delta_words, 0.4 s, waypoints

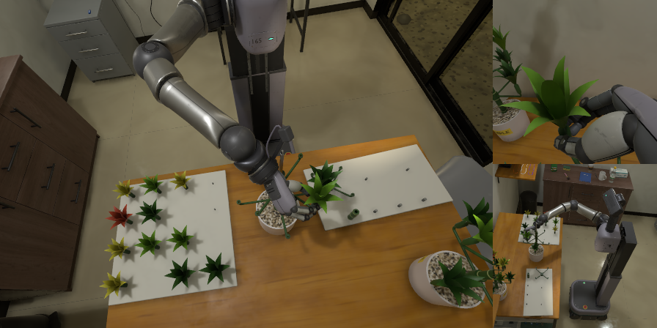R 99 505 173, 82 57 5, -1 9 -100, 7, tips 13 29 105, 20 48 105, 6 49 105, -8 36 47. Base. Camera 807, -8 88 47, 100 9 0

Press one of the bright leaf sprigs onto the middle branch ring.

R down 7 near 1 tipaway 0 close 7t502510497i498493498m500497499r500500500 B500500500
